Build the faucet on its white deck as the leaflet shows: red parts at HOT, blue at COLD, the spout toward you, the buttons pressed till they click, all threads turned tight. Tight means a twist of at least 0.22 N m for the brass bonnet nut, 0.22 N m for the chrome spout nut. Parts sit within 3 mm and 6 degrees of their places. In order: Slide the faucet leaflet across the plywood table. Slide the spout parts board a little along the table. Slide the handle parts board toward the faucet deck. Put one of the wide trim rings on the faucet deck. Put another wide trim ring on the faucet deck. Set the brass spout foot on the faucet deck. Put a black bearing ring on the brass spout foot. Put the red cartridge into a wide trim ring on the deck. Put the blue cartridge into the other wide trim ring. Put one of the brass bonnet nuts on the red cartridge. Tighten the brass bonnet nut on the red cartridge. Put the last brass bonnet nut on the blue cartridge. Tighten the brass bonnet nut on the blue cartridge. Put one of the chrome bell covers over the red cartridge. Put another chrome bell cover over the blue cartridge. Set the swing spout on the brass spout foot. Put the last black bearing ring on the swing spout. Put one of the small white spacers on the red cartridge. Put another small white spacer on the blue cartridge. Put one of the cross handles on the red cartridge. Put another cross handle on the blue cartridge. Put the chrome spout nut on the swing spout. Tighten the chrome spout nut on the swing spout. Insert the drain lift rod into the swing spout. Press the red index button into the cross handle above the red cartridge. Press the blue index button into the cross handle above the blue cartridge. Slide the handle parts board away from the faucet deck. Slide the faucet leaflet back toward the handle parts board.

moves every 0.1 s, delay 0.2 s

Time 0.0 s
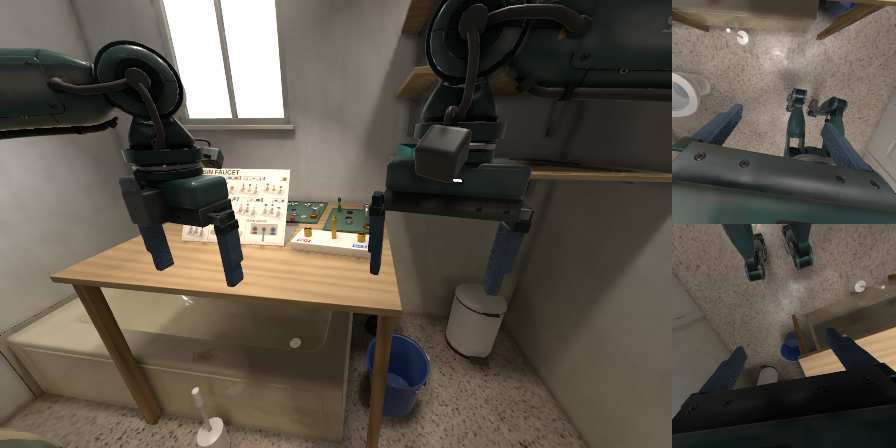C522 R529539306500600501404500529110e591498266 L456545317500600500595500470110e393503278 E517522

hold
R500499500 L500499500
R500495500e500495500 L500495500e500495500
R500489500e500489500 L500489500e500489500
R500484500e500484500 L500484500e500484500
R500481500e500481500 L500481500e500481500
R500477500e499478500 L500477500e501478500
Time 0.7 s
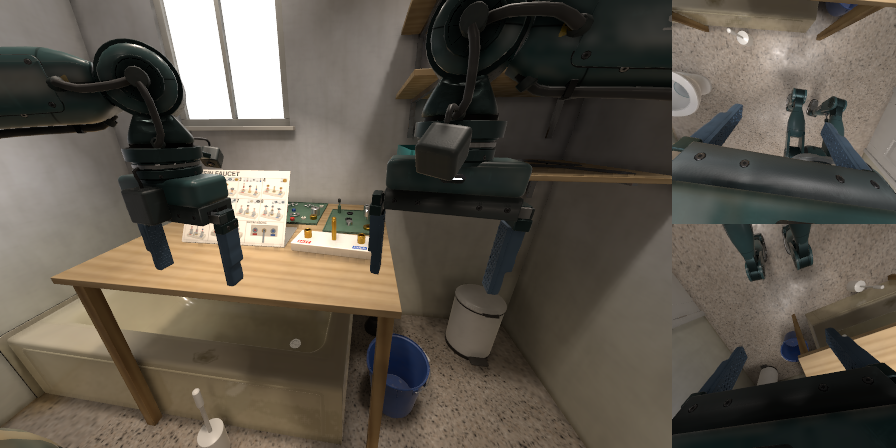C522 R529539306500600501404500529110e591498266 L456545317500600500595500470110e393503278 E517522

R500474499e499477500 L500474500e501477499
R500476500e499478500 L500477500e501478500
R500478500e499479500 L500478500e500479500
R500481500e500480500 L500480500e500480500
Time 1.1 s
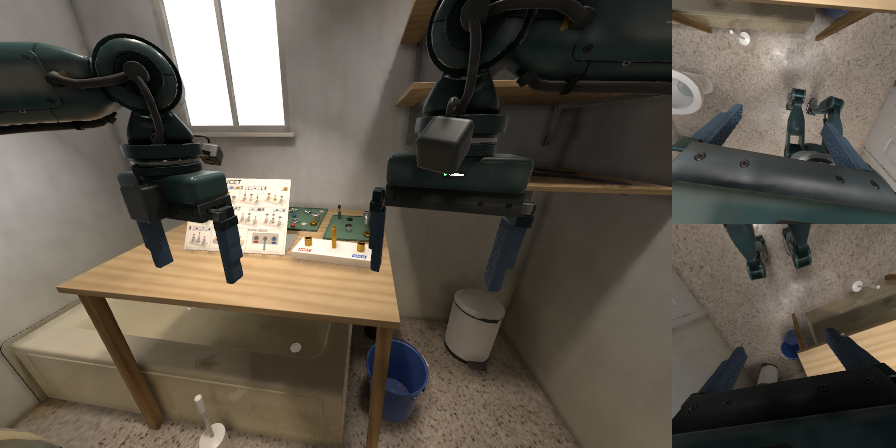C522 R529538306500600501404500529110e591497266 L456544317500600500595500470110e393502278 E517522

R500480500e500480500 L500480500e500480500
R500481500e500480500 L500481500e500480500
R500480500e500480500 L500480500e500480500
R500481500e500480501 L500481500e500480500
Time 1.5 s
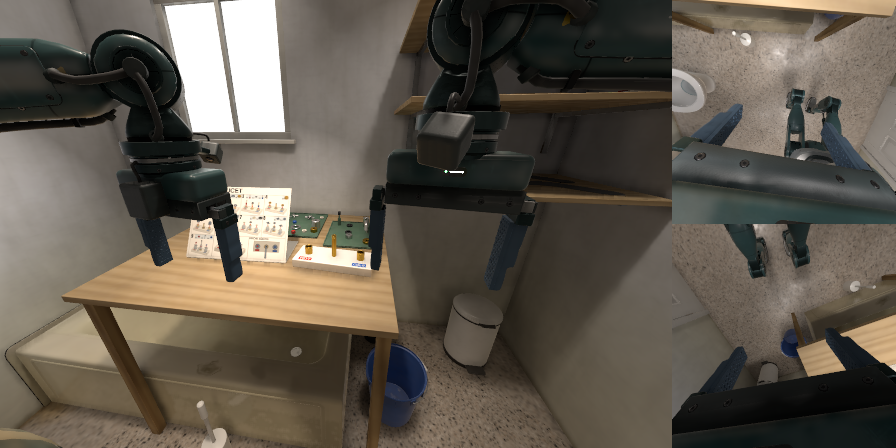C522 R529537306500600501404500529110e591497266 L456543317500600500595500470110e393502278 E517522

R500480500e500480501 L500480500e500479500
R500479500e500479500 L500479500e500479500
R500478500e500479500 L500478500e500479500
R500479500e500479500 L500479500e500479500
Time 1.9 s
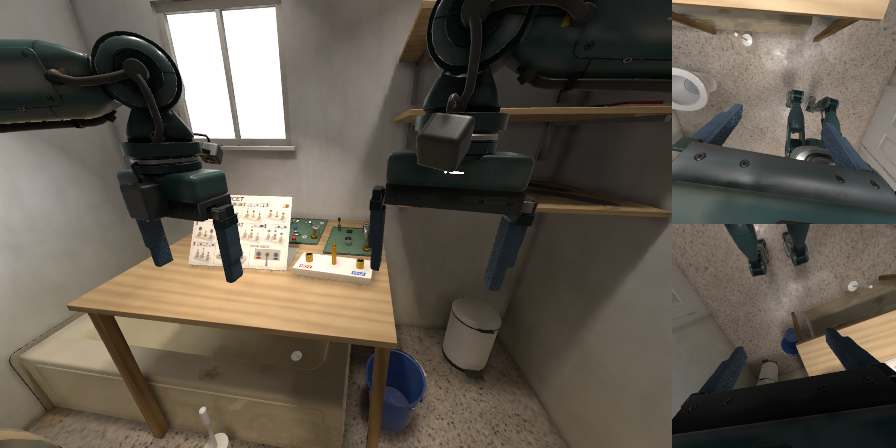C522 R529538306500600501404500529110e591497266 L456544317500600500595500470110e393502278 E517522

R500480500e500479500 L500480500e500480500
R500481500e500480500 L500481500e500480500
R500480500e500480500 L500480500e500480500
R500480500e500480500 L500480500e500480500
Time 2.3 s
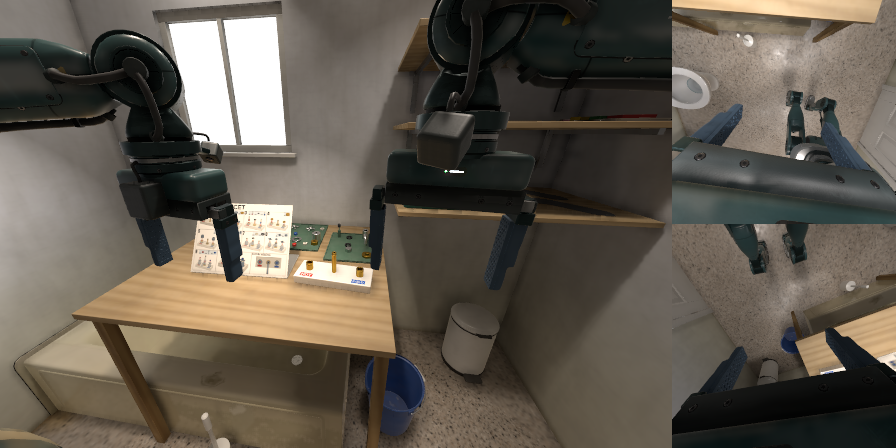C522 R529537306500600501404500529110e591497266 L456543317500600500595500470110e393502278 E517522

R500480500e500480500 L500480500e500480500
R500480500e500480500 L500481500e500480500
R500482500e500480500 L500482500e499481500
R500485500e501481501 L500485500e499482501
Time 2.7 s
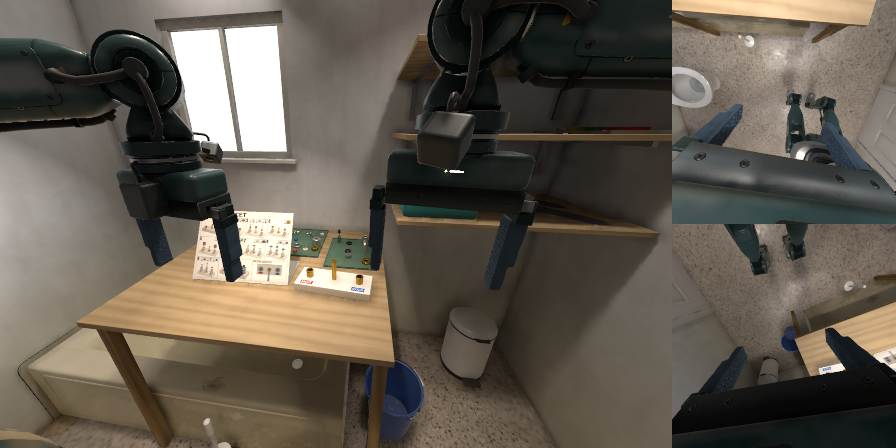C522 R529537306500600501404500529110e591497266 L456543317500600500595500470110e393502278 E517522

R500490500e501485501 L500490500e499486501
R500495500 L500495500
hold
hold
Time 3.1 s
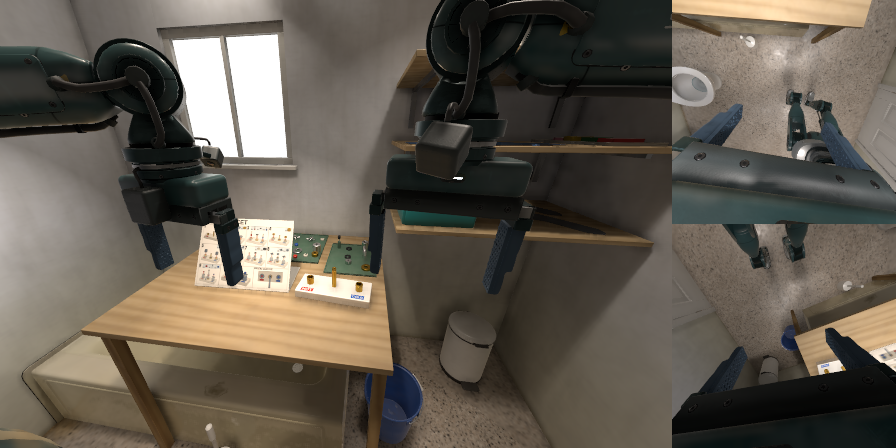C522 R529539306500600501404500530110e591498266 L456545317500600500595500470110e393503278 E517522

hold
hold
R500500500500520500500
R500500500500541500500
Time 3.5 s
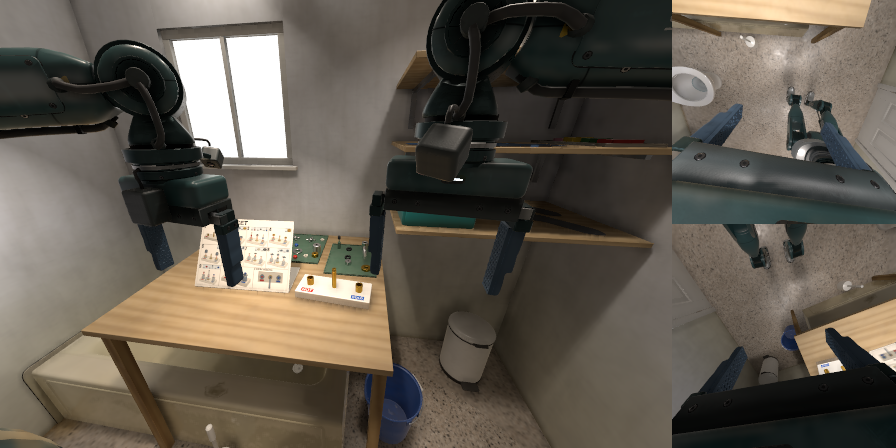C522 R529539306500600501404500529110e591498266 L456545317500600500595500470110e393503278 E517522

R500500500500549500500e494485488
R500499500500549500500
R500499500500549500500
R502501501500546500500e493487487
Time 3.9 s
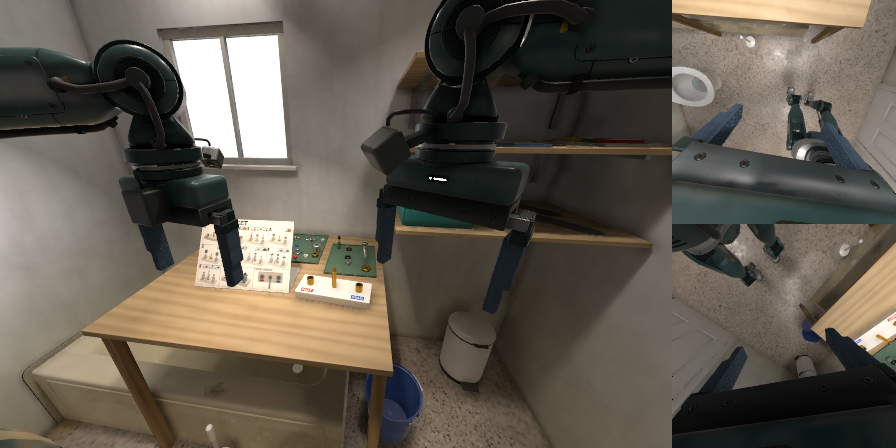C522 R529539306500600501436499577110e590494263 L456545317500600500595500470110e393503278 E517522

R513505502499533502500
R525510503499520505500
R536514505500515507500
R541516506500515508500
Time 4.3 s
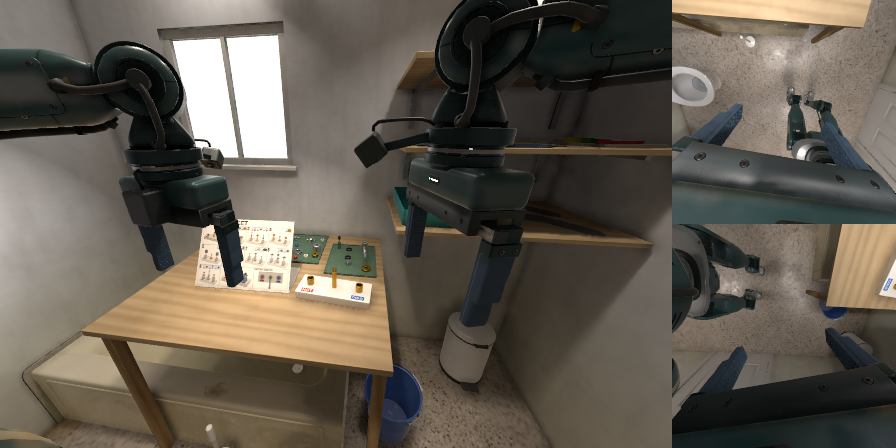C522 R533541307498600500489500599110e589489258 L456545317500600500595500470110e393503278 E517522

R542516507500515508500e535515482
R542516507501516508500
R542516507501516507500
R543517507501516507500
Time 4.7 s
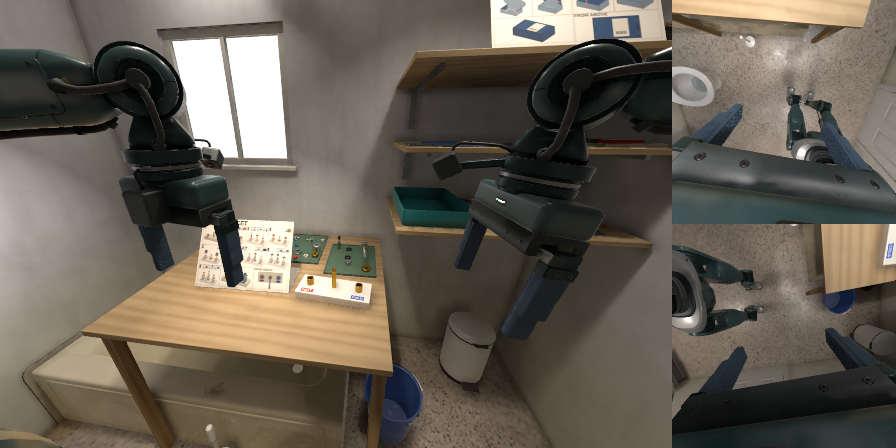C522 R550548310486599502512499599110e604496252 L456545317500600500595500470110e392503278 E517522

R543516507502516507500
R542516507503516507500e524520478
R542516508504516507500e521519478
R543516508504516507500e520521478
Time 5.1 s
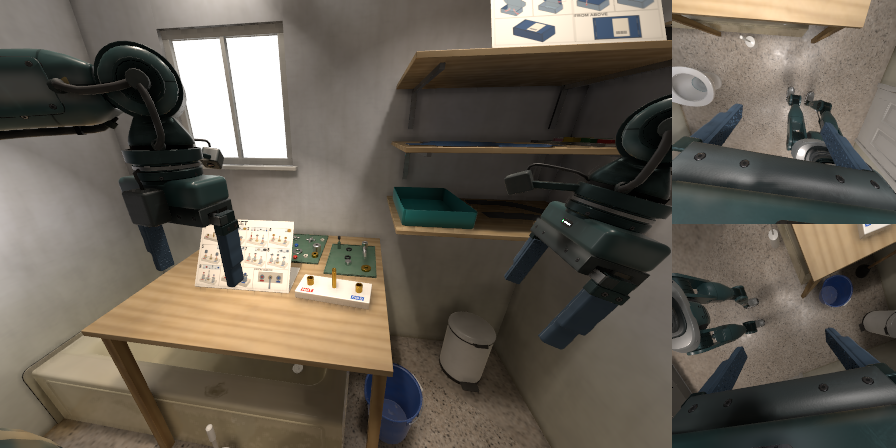C522 R569555313476597510536500593110e617505243 L456545317500600500595500470110e392503278 E517522

R543516509504516507500e520526481
R544516509504516506500e519530482
R544515509505516506500e515526482
R544515508505516506500
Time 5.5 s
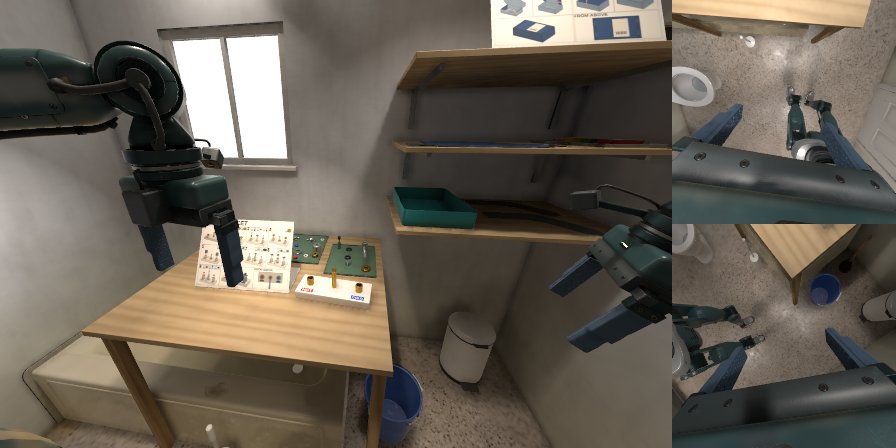C522 R587562316469593522557500582110e626515234 L456545317500600500595500470110e392503278 E517522

R544516509506516505500
R544516509506516505500e509524485
R544516509506517505500
R545516509506517504500
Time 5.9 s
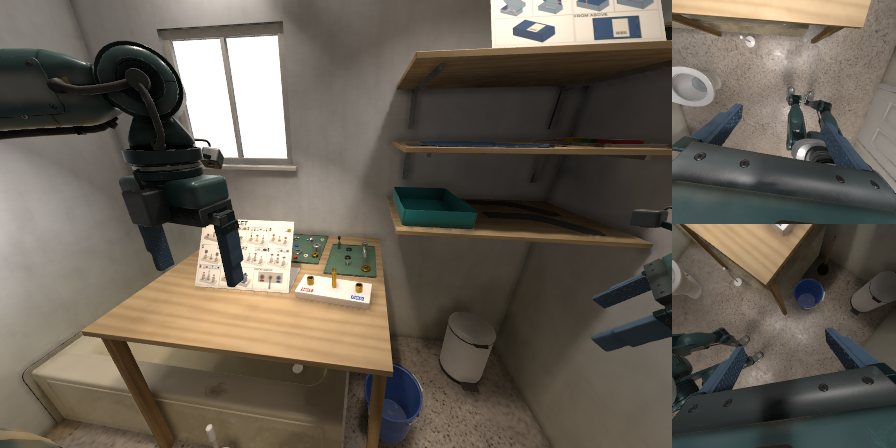C522 R607569320468587537575500566110e632525226 L456545317500600500595500470110e393503278 E517522

R545515509507516503500
R544515508507515503500
R539513507507514503500
R532511506505512502500
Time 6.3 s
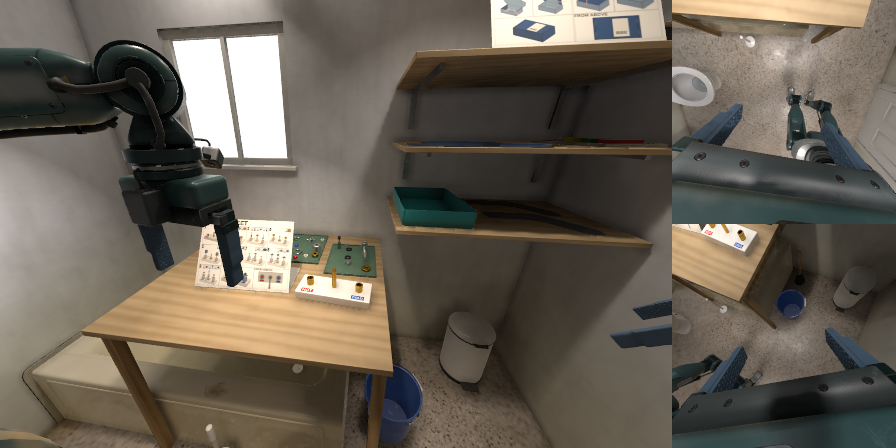C522 R627576324474581552589500545110e635534221 L456545317500600500595500470110e393503278 E517522

R518506504503507501500
hold
R500499500
hold
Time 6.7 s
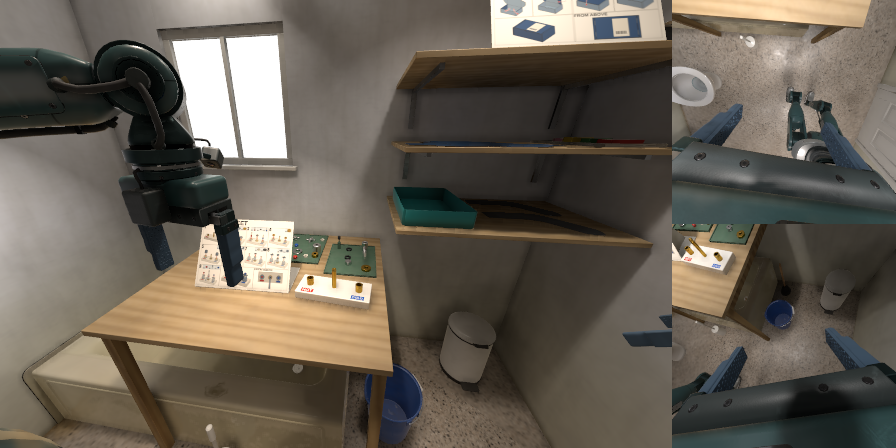C522 R638580326479576561595500532110e635537219 L456545317500600500595500470110e392503278 E517522

B501501501
B505505511
B512513528
B519522545
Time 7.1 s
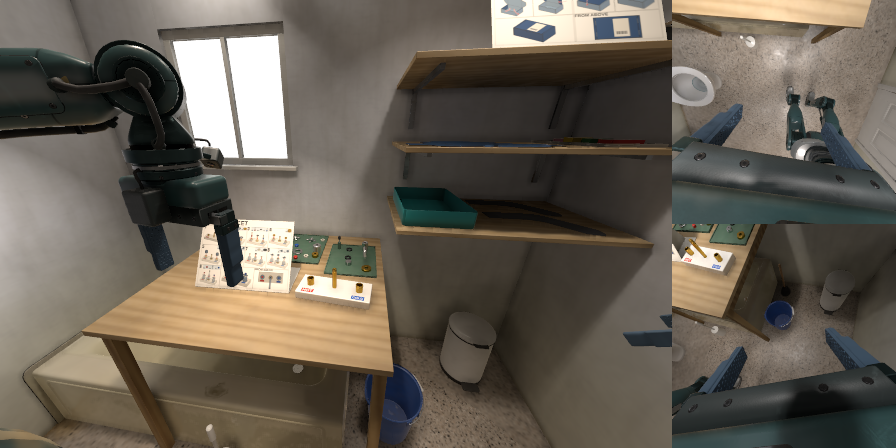C522 R638579326479576561595500532110e635537218 L456545317500600500595500470110e393503278 E517522

B523527553
B523525551
B518519540
B510510522
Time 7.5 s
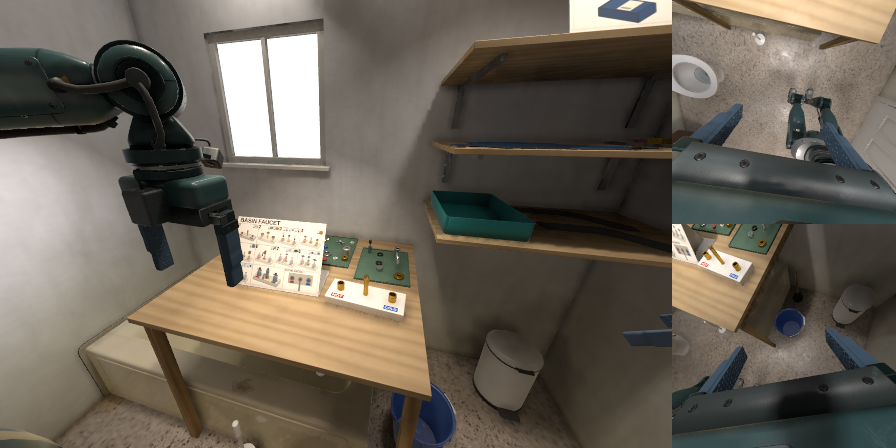C523 R638579326479577561595500532110e636537214 L456545317500600500595500470110e395502278 E517522

B505505512
B510507520
B519515537
B526521550
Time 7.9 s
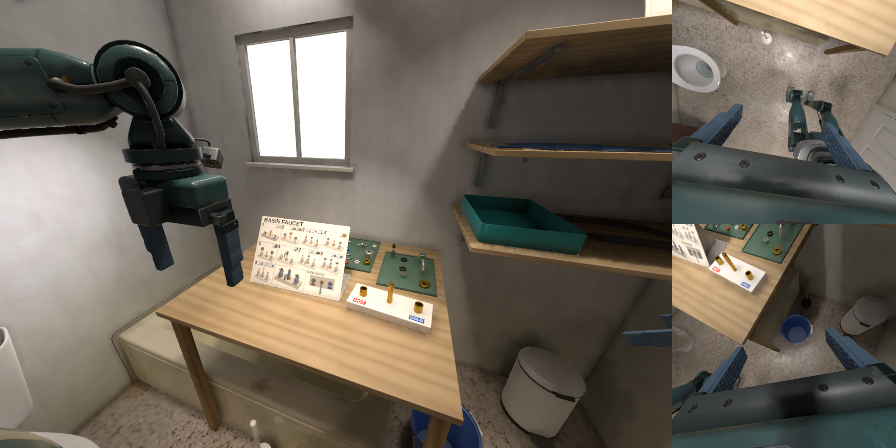C522 R638579326479577561595500532110e635537218 L456545317500600500595500470110e393503279 E517522

B527522552
B523518544
B515511528
B507504514
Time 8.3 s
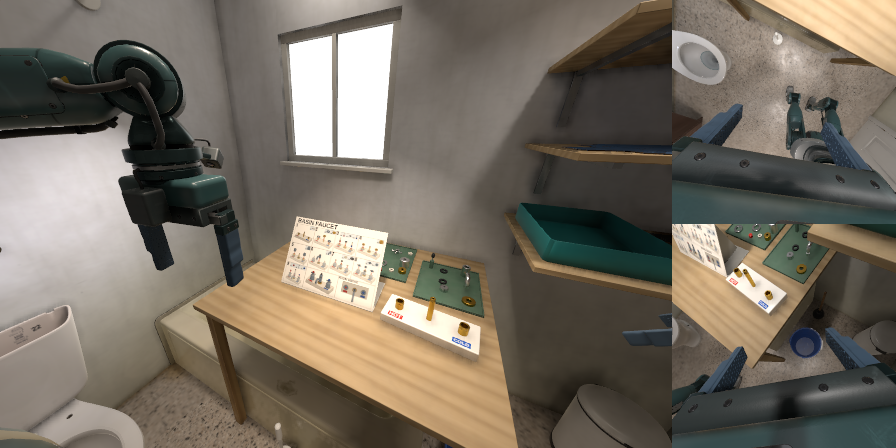C523 R638579326479577561595500532110e636537214 L456545317501600500595499470110e394502277 E517522

B509504516
B519508532
B528513547
B532515554
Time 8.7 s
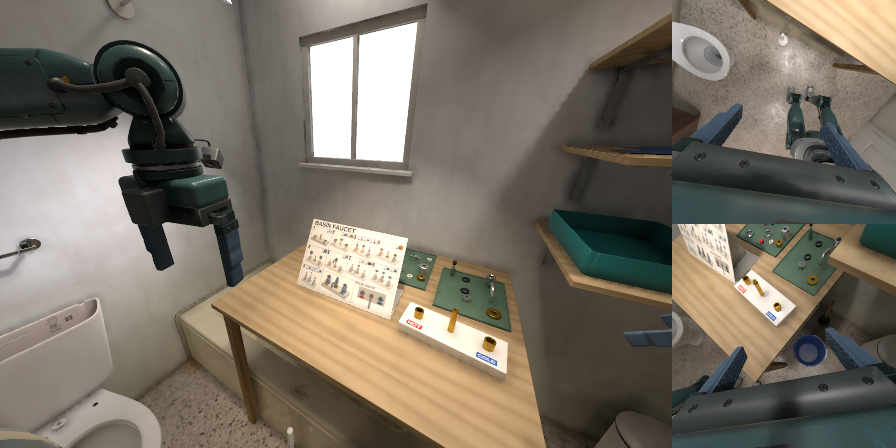C522 R638579326479576561595500532110e635537217 L456545317500600501595500470110e393503280 E517522

B530514549
B522510536
B510505517
B507503513
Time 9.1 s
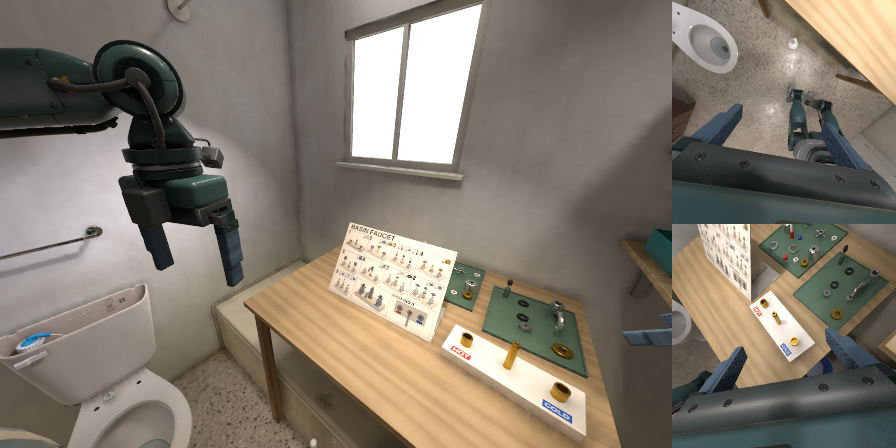C523 R638579326479577561595500532110e636537215 L456545317500600500595500470110e394502277 E517522

B515504525
B527507542
B534509552
B534509552
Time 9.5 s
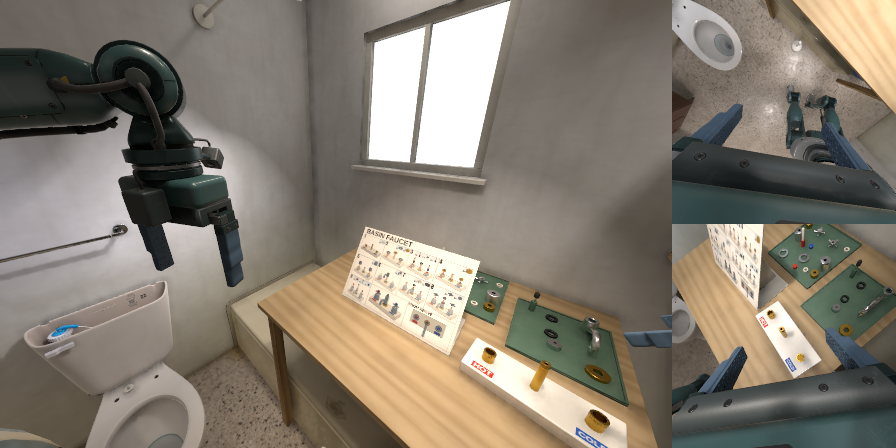C522 R638579326479576561595500532110e635538216 L456545317500600501595500470110e393503280 E517522

B527507541
B515504523
B508501512
B512500520
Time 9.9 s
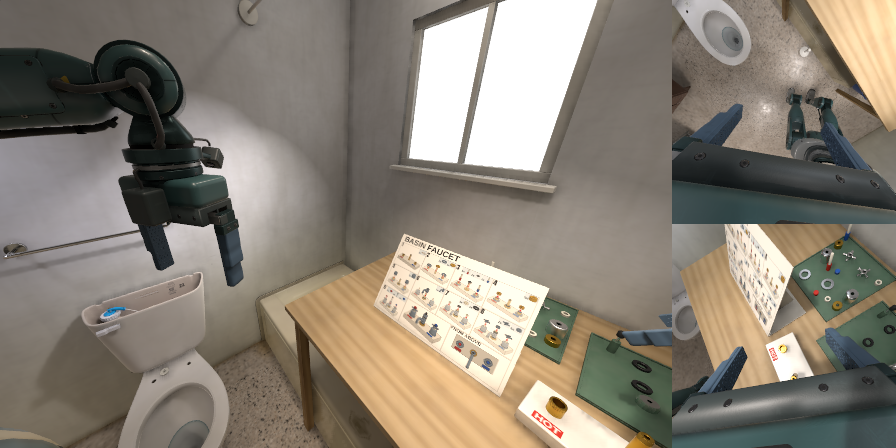C523 R638579326479577561595500532110e635537216 L456545317500600500595500470110e393502277 E517522

B523501537
B533502551
B535503554
B531502547
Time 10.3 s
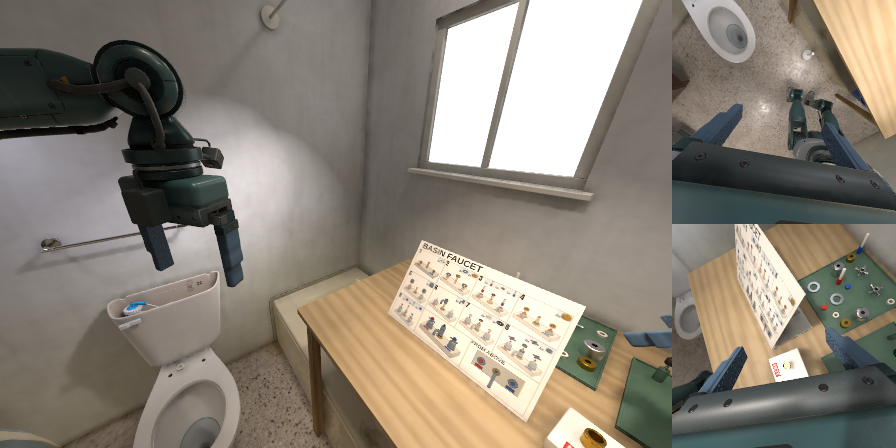C522 R638579326479576561595500532110e635537215 L456545317500600500595500470110e393503279 E517522

B521501532
B510500515
B508499514
B518497528
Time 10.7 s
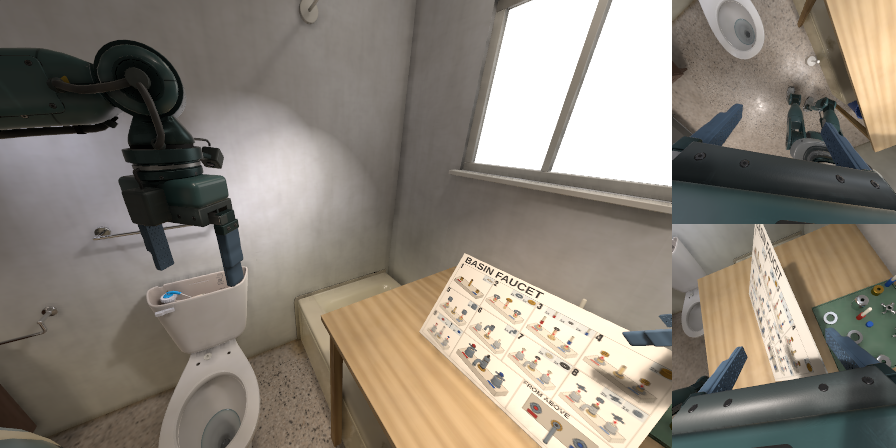C523 R638580326479577561595500532110e635537217 L456545317500600500595500470110e393503278 E517522

B530496545
B535496553
B533496550
B525497538
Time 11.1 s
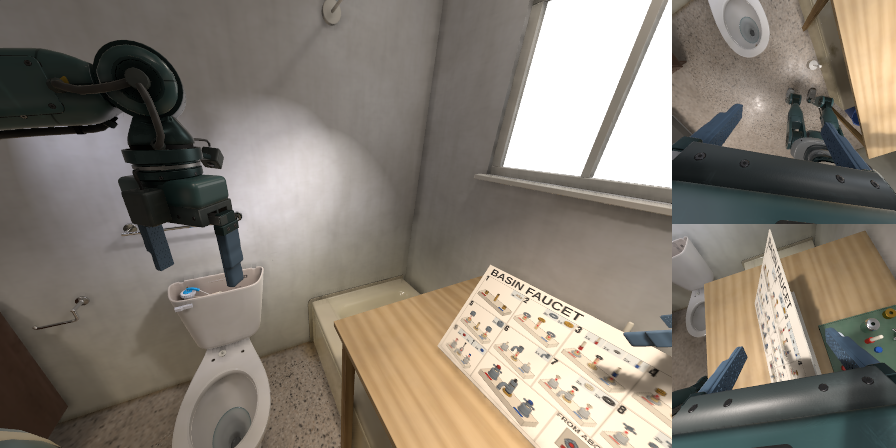C522 R638579326479576561595500532110e634537214 L456545317500600500595500470110e393503279 E517522

B513498519
hold
hold
hold
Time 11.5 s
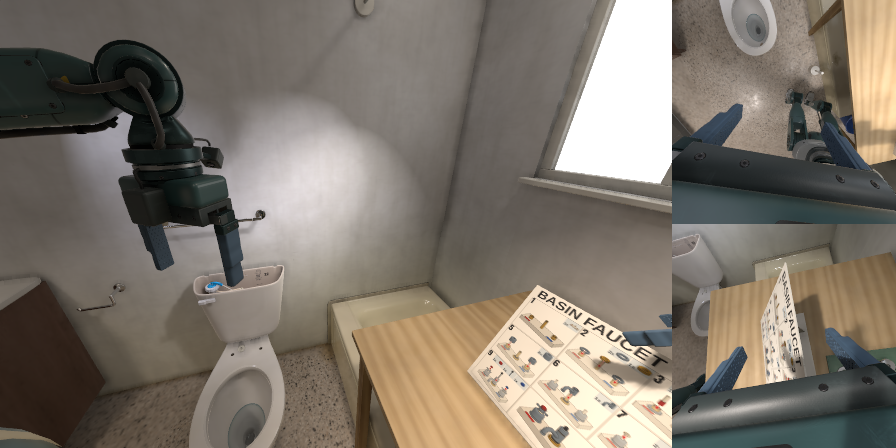C523 R638580326479577561595500532110e635537218 L456545317500600500595500470110e392502277 E517522

hold
hold
hold
hold
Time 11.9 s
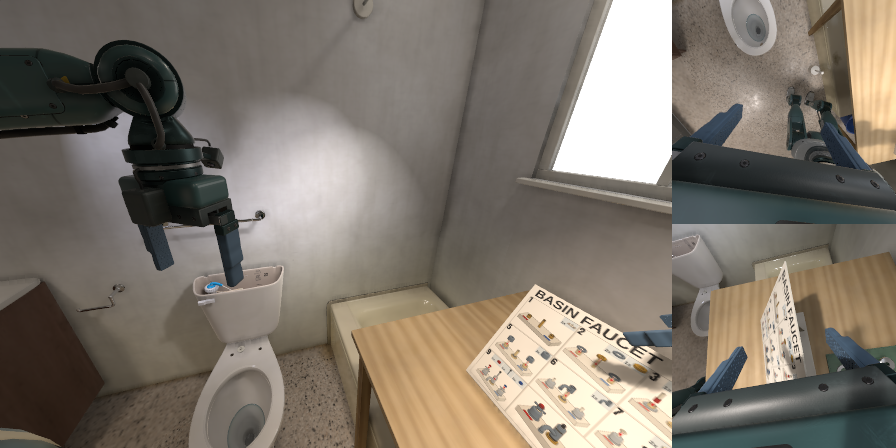C522 R638579326479577561595500532110e635537219 L456545317500600500595500470110e393503278 E517522

E496501
E479504
E452510
E419516
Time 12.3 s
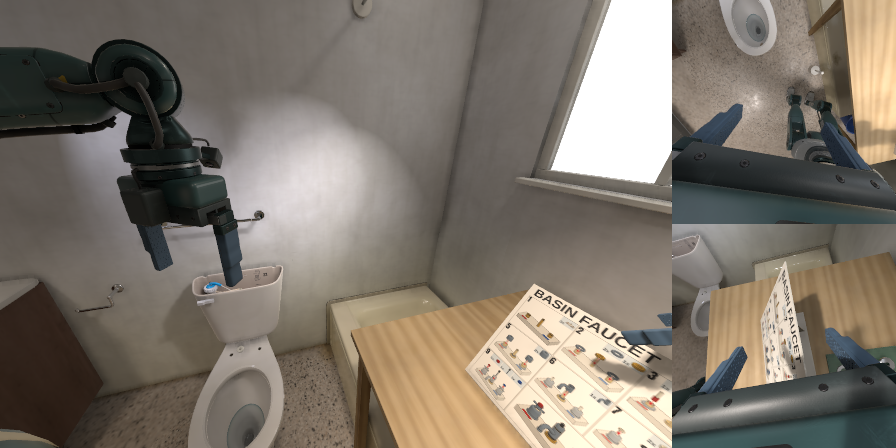C523 R637579327479577561594500533110e635537220 L455545316500600500596500471110e392502277 E517522

E390522
E366527
E351530
E346531
